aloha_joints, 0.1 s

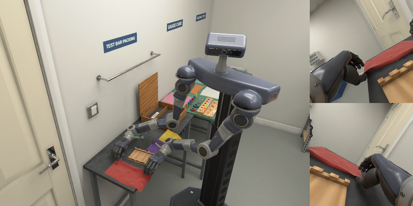R joints 59 17 -24 49 95 -70 -106, 507 -318 828, 53 42 -73, 66 33 67, 24, tips 15 27 124, 21 66 125, 4 66 125, -13 67 121, -28 68 109. L joints -66 31 -20 32 -64 -91 125, 410 -125 827, 64 16 -75, -68 -33 -65, 24, tips 15 -27 124, 21 -66 125, 4 -66 126, -13 -67 121, -27 -69 109. Torso joints 680. Base. Camera 906 694 1831, -49 -73 -48, -84 55 1
[-1.154, 0.535, -0.350, 0.563, -1.123, -1.588, 2.189, 0.25, 0.015, -0.027, 0.124, 0.021, -0.066, 0.125, 0.004, -0.066, 0.126, -0.013, -0.067, 0.121, -0.027, -0.069, 0.109, 1.034, 0.303, -0.411, 0.863, 1.657, -1.223, -1.856, 0.25, 0.015, 0.027, 0.124, 0.021, 0.066, 0.125, 0.004, 0.066, 0.125, -0.013, 0.067, 0.121, -0.028, 0.068, 0.109, 0.680, 0.000, 0.000, 0.000]

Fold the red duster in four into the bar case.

[-1.177, 0.536, -0.348, 0.571, -1.112, -1.611, 2.185, 0.25, 0.015, -0.027, 0.124, 0.021, -0.066, 0.125, 0.004, -0.066, 0.125, -0.013, -0.067, 0.121, -0.028, -0.069, 0.109, 1.064, 0.289, -0.406, 0.887, 1.633, -1.250, -1.845, 0.26, 0.015, 0.027, 0.124, 0.021, 0.066, 0.125, 0.004, 0.066, 0.125, -0.013, 0.067, 0.122, -0.028, 0.069, 0.109, 0.680, 0.000, 0.000, 0.000]
